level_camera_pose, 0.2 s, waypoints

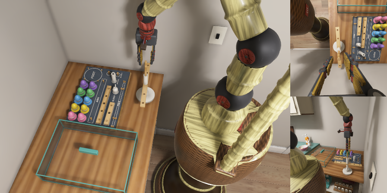R 11 926 846, 0 100 0, -99 0 13, 40. Base. Camera 1236, 1 83 56, 100 -1 0
R503731462500600500401500513040 B500500500

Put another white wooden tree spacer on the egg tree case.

R503742462
